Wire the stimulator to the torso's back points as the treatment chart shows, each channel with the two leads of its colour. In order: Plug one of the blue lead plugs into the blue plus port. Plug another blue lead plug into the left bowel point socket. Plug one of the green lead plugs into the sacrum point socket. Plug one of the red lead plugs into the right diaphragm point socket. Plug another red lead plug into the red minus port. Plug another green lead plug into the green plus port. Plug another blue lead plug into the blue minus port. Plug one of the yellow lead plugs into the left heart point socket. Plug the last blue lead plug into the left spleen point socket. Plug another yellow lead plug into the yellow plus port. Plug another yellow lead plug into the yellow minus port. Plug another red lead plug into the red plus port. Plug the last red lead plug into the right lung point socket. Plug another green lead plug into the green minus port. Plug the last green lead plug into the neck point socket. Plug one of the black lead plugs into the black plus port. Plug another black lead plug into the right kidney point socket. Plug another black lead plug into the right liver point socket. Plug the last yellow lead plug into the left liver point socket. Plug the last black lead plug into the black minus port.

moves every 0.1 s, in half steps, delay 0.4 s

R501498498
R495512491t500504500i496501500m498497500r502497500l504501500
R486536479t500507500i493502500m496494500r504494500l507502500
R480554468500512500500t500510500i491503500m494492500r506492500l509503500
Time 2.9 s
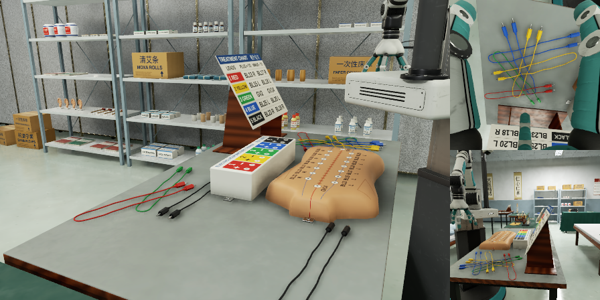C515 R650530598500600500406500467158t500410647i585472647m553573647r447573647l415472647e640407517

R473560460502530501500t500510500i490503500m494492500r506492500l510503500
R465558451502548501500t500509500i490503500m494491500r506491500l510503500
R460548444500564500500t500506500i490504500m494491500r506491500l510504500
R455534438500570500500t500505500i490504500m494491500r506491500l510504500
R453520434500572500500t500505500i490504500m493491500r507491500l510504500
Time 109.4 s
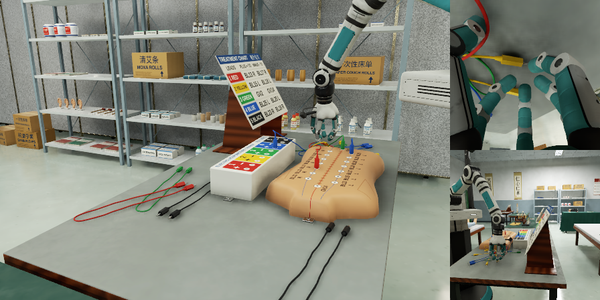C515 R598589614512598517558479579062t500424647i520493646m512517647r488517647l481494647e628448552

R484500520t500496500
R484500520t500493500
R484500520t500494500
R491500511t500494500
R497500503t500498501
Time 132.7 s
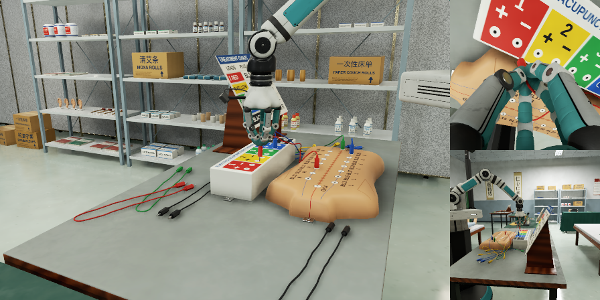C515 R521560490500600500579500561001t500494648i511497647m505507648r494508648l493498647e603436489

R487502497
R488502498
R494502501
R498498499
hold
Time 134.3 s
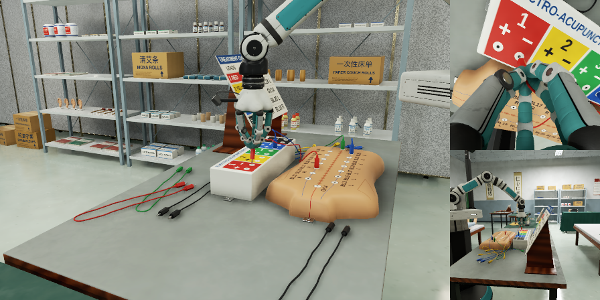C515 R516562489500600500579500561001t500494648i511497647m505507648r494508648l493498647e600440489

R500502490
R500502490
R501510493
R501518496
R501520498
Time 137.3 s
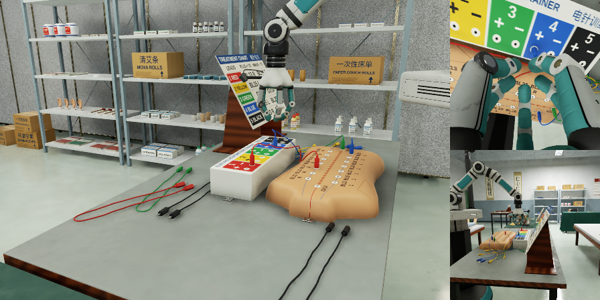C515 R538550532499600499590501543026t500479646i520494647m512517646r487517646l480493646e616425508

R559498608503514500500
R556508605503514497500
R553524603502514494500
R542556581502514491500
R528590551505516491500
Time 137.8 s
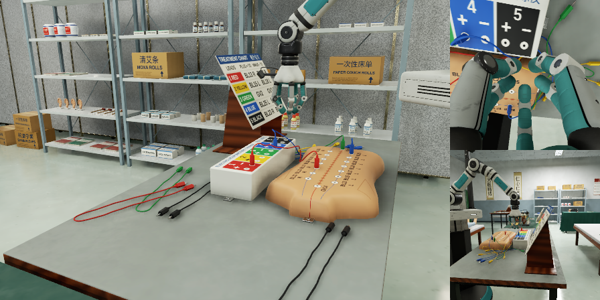C515 R554550563500600500596500530026t500479646i520494647m512517646r487517646l480493646e623425521

R514602521505516491500
R505594504502514491500
R501576498502510491500
R503556497503508493500
R501532496502504494500
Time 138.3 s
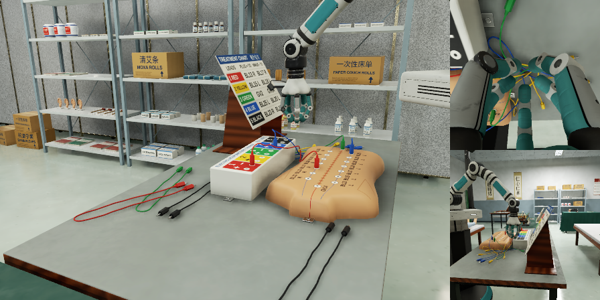C515 R563568582508600501599492515026t500479646i520494647m513517646r487517646l480493646e618437534

R501510498
hold
hold
Rt500498501r500500501l500500501
Rt500486500
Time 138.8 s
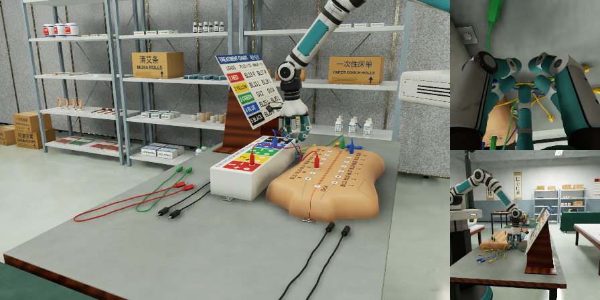C515 R563582582514599501599486509026t500479646i520494647m513517646r487517646l480493646e612448537

Rt500478504
Rt500473505
Rt500473503
Rt500472500
Rt500474498
Rt500481498
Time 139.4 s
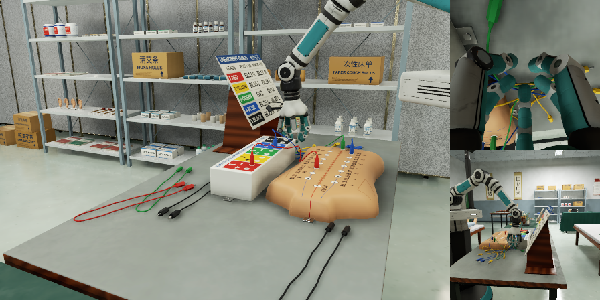C515 R563582582514599501599486509040t500459650i520494647m513517646r487517647l480493647e612448537

Rt500487499
Rt500490499
Rt500491499
Rt500491498
Rt500491498
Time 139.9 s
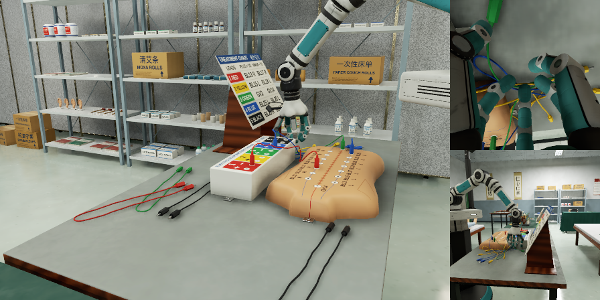C515 R563582582514599501599486509062t500425649i520494647m513517646r487517647l480493647e612448537

R501500498t500492498
R501516498t500495498
R503532500
R503534500
R503524500
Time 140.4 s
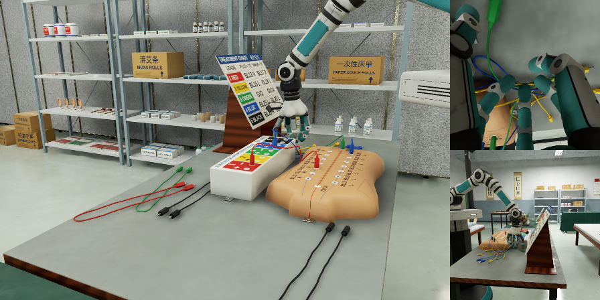C515 R563582582514599501599486509073t500409647i520494647m513517646r487517647l480493647e612448537

R504516498
R503508500
R512502504
R521500509
R524498512
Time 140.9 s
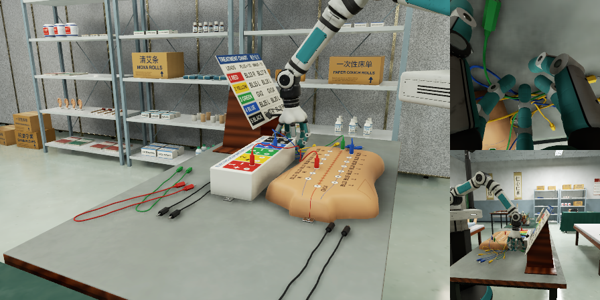C515 R563590582514599501599486509074t500407646i520494647m513517646r487517647l480493647e610453539

R524498512
R526498513
R526498513t500499500
R526496513
R522496510
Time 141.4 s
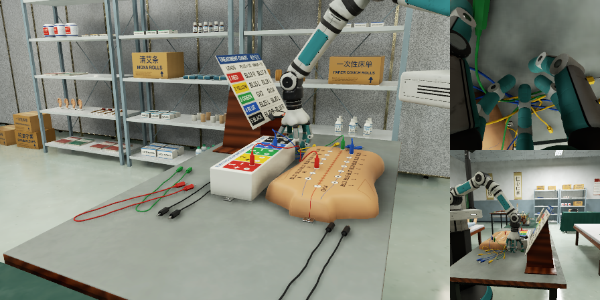C515 R568590585514599501599486509074t500407646i520494647m513517646r487517647l480493647e612452540

R512488504
R501478498
R500466497t500501500
R501460498
R503472500
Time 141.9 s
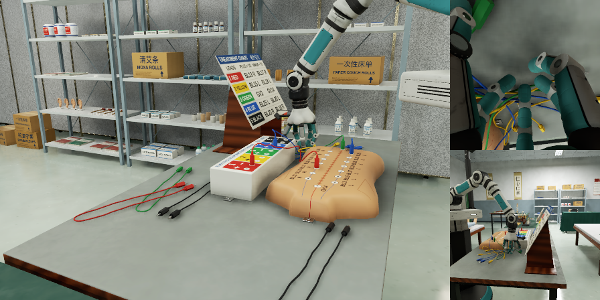C515 R573590588514599501599486509075t500406645i520494647m513517646r487517647l480493647e615451542

hold
hold
R501498498
hold
hold
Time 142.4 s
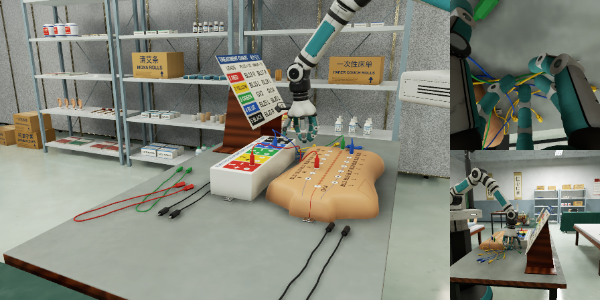C515 R573583588514599501599486509074t500407646i520494647m513517646r487517647l480493647e617446541

R501500498499500517500
R500502497497496529500
R498500499498478522500
R494500498499454507500
R490502497500432500500
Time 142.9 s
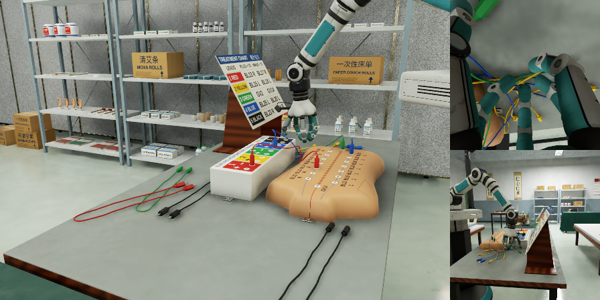C515 R572583588509600501599491510074t500407646i520494647m513517646r487517647l480493647e618445541

R490502497500416500500
R493498497499410502500
R493498497499410502500
R493498497500410500500
R493498497500408500500
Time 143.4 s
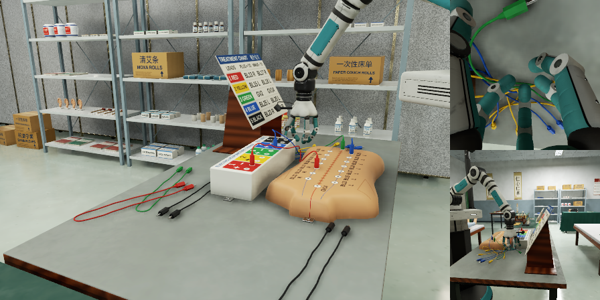C515 R570584587500600500583500556074t500407646i520494647m513517646r487517647l480493647e619444541

R491498498502408501500
R490498497502410501500
R491498495500410500500
R493498497500408500500
R491498498500408500500
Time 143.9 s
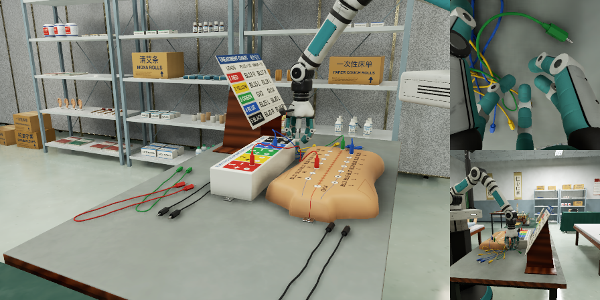C515 R567584587500600500503500600074t500407646i520494647m513517646r487517647l480493647e618445541

R491498498500410500500
R493498497500410500500
R493498497500408500500
R490496497500408500500
R490496497500410500500
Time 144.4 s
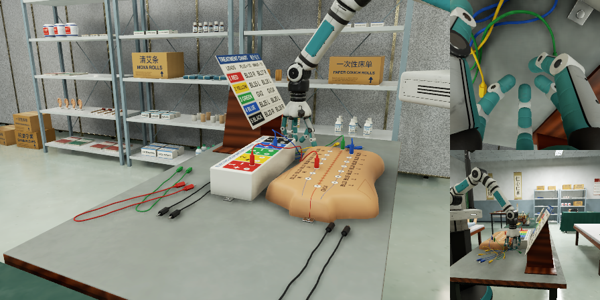C515 R564584586500600500431500573074t500407646i520494647m513517646r487517647l480493647e616446540

R493498497500410500500
R493498497502408501500
R490498497502408501500
R490498497500410500500
R493498497500410500500
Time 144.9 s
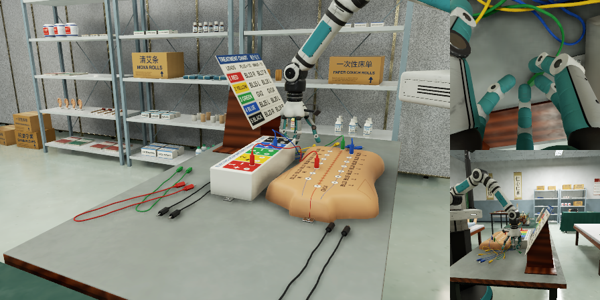C515 R561584585500600500400500495074t500407646i520494647m513517646r487517647l480493647e615448540

R493498497500408500500
R493498497500408500500
R493498497500410500500
R493498497500412500500
R493500497500416500500
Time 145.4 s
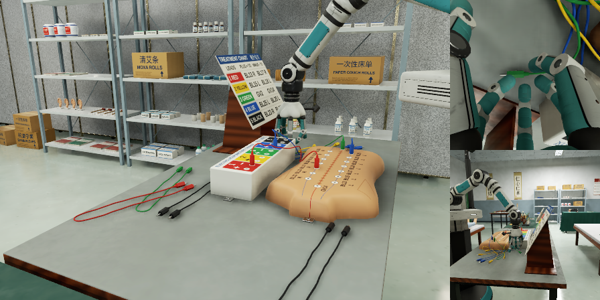C515 R558584585500600500440500420074t500407646i520494647m513517646r487517647l480493647e613449539

R494500498502436501500
R496498499502458501500
R498498499500480500500
hold
hold
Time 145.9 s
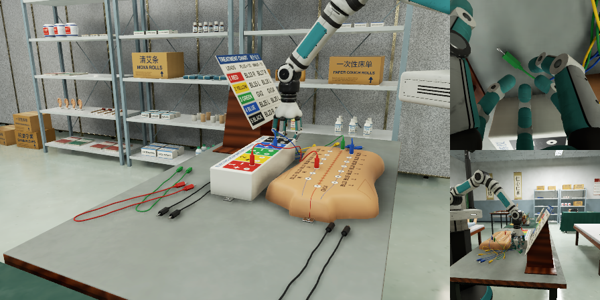C515 R555585584500600500513500401074t500407646i520494647m513517646r487517647l480493647e612450539

hold
Rt500510502
Rt500530508
Rt500530507
Rt500528503
Rt500517499
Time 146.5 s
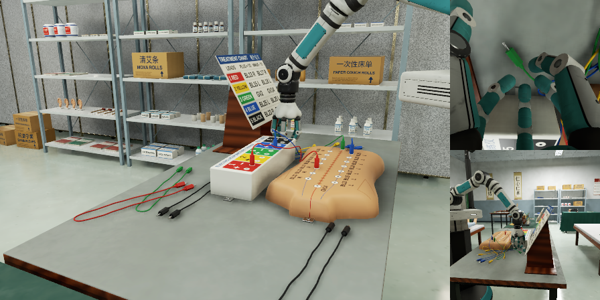C515 R555585584500600500522500402071t500412647i520494647m513517646r487517647l480493647e612451539

Rt500513498
Rt500512497
Rt500512496
Rt500509496
hold
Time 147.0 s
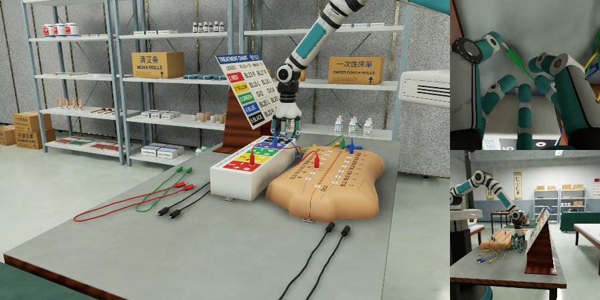C515 R555585584500600500522500402048t500447651i520494647m513517646r487517647l480493647e612451539

hold
hold
R498506499502502501500
R494514501502506501500
R494518501502508501500
R494518501502506501500
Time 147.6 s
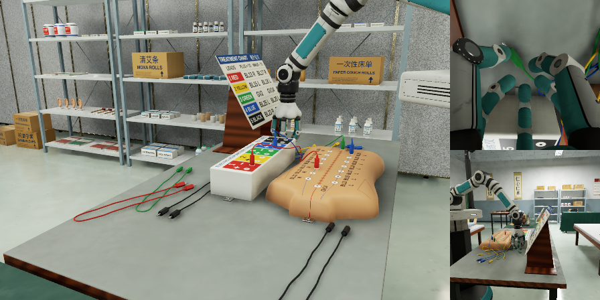C515 R555585584500600500522500402039t500459647i520494647m513517646r487517647l480493647e612451539

R497520500502504501500
R500522500
R501516498
R501510498
hold
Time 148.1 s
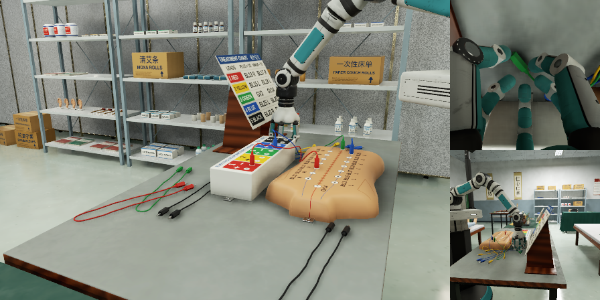C515 R553591585500600501516501401039t500459647i520494647m513517646r487517647l480493647e610455539

hold
R503498500
hold
Rm496494500r504495500
Rt500501499
Rm496495500
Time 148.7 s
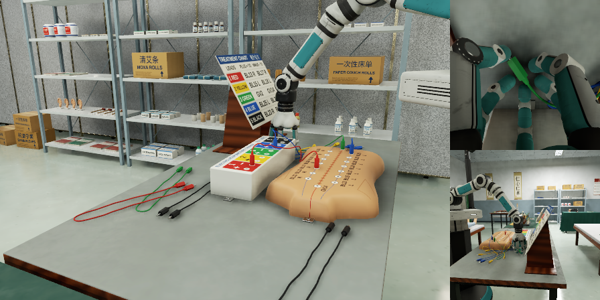C515 R552593585499600502516502401039t500460647i520494647m513517646r487517647l480493647e609457540

hold
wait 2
Rt500500501
hold
Rt500499502
hold
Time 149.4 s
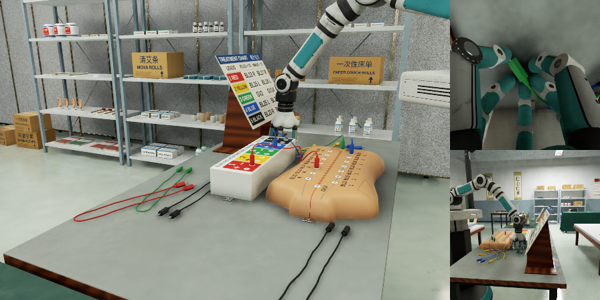C515 R552593585499600502516502401030t500460647i520494647m508511646r491512647l480493647e609457540

hold
Rt500499500
Rt500499498
R504496498t500499497
R504484498t500499497
R501470498t500500499
R501476498t500500502
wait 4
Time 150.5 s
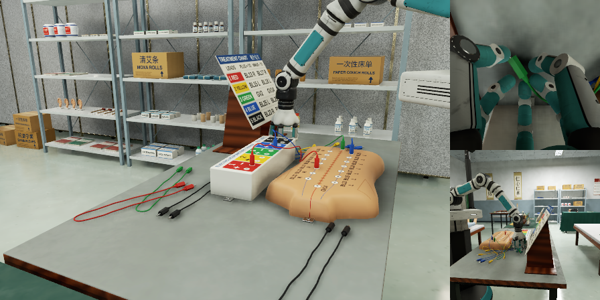C515 R553589585499600502516502401031t500459644i520494647m508511646r491512647l480493647e610454539

Rt500501500i498501500r501499500l501501500
R503496500t500504500i495502500m498497500r503496500l505502500
Rt500505500i494502500m497496500r504495500
Rt500505500i494502499m497496500r504495499l506502499
Rt500505500i494502500m496496500r501499499l506502500
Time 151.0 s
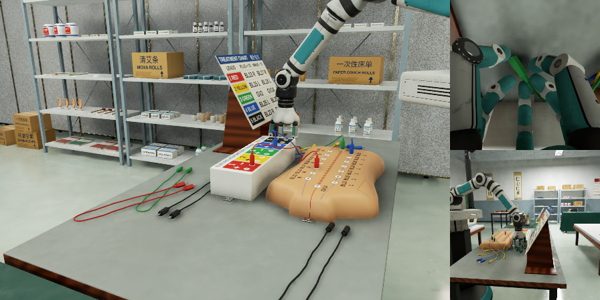C515 R553589585499600502516502401030t500459647i520494647m508511646r491512647l480493647e610454539

Rt500505500i494502500m496497501l505502500
Rt500505500i494502500m498500499l505502500
Rt500506500i492503499r502500499l501500499
Rt500506500i495502500
Rt500506500i497501498
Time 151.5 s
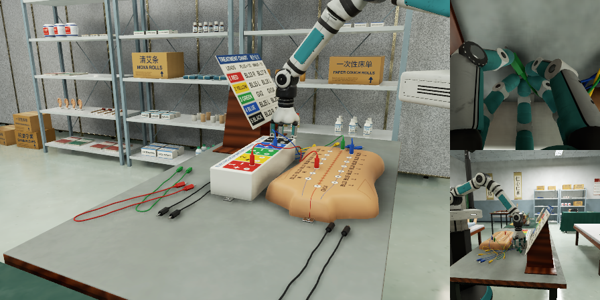C515 R553589585499600502516502401021t500467647i512496648m506508649r491509648l487496648e610454539

Rt500506500l501500499
Rt500506500
Rt500506500i498501498
Rt500506500
Rt500506497i488504493m493491494r507491494l510503495
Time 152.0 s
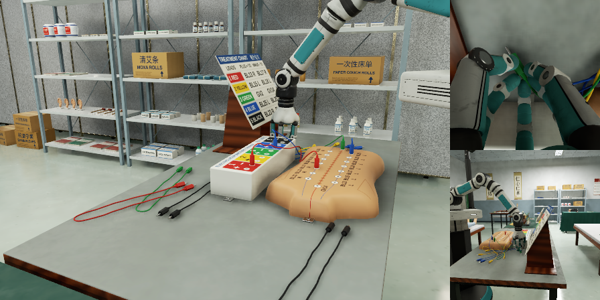C515 R553589585499600502516502401017t500475647i511496649m507510648r492510648l486496647e610454539

Rt500506496i487504493m493490494r508490494
R503496497t500506496i487504494l510503495
R501494498t500505498
R503494500
R503490500
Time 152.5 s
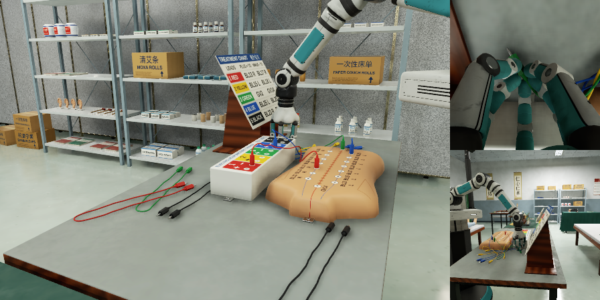C515 R553589585499600502516502401012t500481646i509497647m506509647r492509647l488496646e610454539

R501486498
R501480498m493491494l509503495
R503474500t500503498i488506492m493490493r509491493l510504494
R504462498498500499500t500504498i487506492m492489493r509490493l512504494
R508446496i486507491m491488492r510489492l513505493
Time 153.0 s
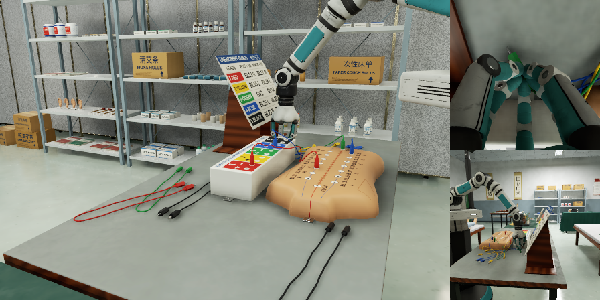C515 R553587585499600502516502401008t500484645i508496648m506507647r492508647l489496646e611453539

R512426494497500500500t500505498i485507490m491487491r511488491l514505492
R513408493i483507490m490486490r512487490l515506491
R512400489498492499500t500501500i490505494m494492495r508493495l508504495
R511398483500482500500t500511494i476510482m485480483r516481483l522509485
R505412463500470500500t500496502i498503499m499499499r503500499l499501500
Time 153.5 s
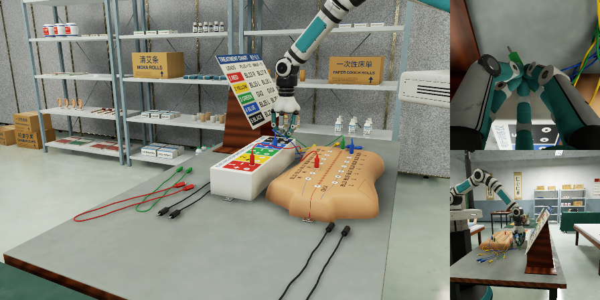C515 R554572584500600500516500401006t500486644i507496647m505506647r493507647l490495646e614444536

R495428437498462499500t500500502
R484454418498458499500t500501502
R478478407500458500500l500502500
R476492403500458500500t500505500
R474496402500458500500t500505500i497502498
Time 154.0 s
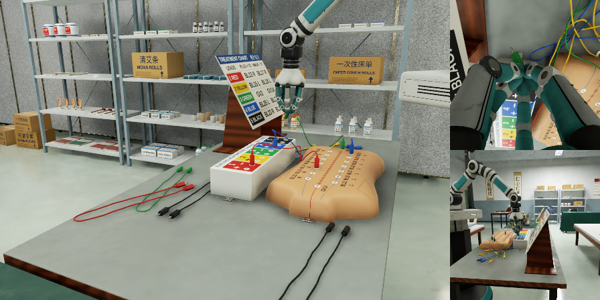C515 R555551576500600500536500407008t500484646i508495648m506508648r492508648l490495647e622428527

R476498409500458500500t500506499
R480498417498460499500t500507496i487505494m492490493r508490493l510503494
R483498432498468499500i487506496m492489493r509489493
R488498449499478502500l510503495
R496498471499488502500t500506497i487505495m492489493l510503495
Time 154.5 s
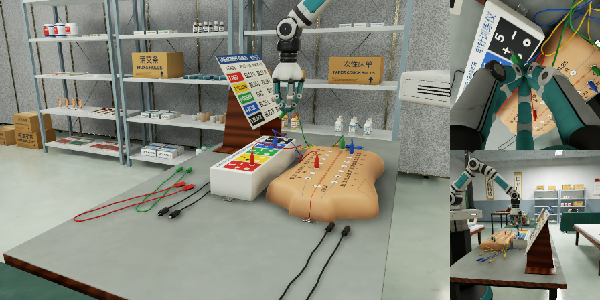C515 R548548550500600501570501429007t500488648i508496648m507509648r492509648l489496647e621423515

Rt500508496i486506493m491488492r509488492l511504495
R501498498t500509495i484506491m490487491r510487491l512504493
Rt500510494i483506490m490486490r511486490l512505492
Rr511487490
Rt500510494i482507489m490485489r512486489l512503492
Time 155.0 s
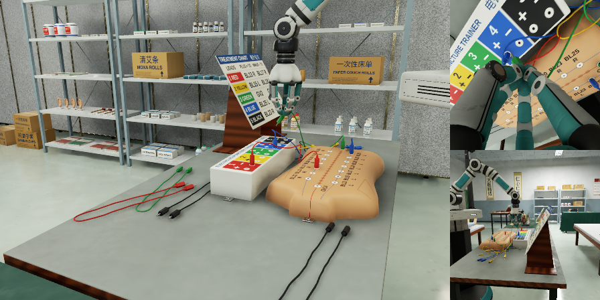C515 R545548539500600500582500443006t500488647i506497650m505508648r492508648l491497647e620422510

Rt500511494i481507489m489484489l513503492
Rt500512494i479508488m488483488r513484488l514504491
Rt500513493i478508487m487482487r514484487l515504490
Rt500511494i481507489m489484489r513486489l513504492
Rt500507496i488505493m492489494r509491493l507502496
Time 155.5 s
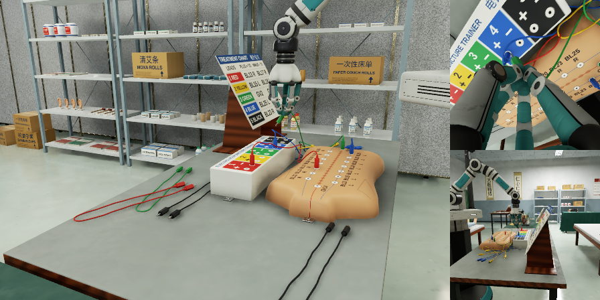C515 R544548539500600500582500443005t500489647i506497650m505508648r493507648l492498646e620422510

Ri488505494m493489494
hold
Rt500507496
hold
hold
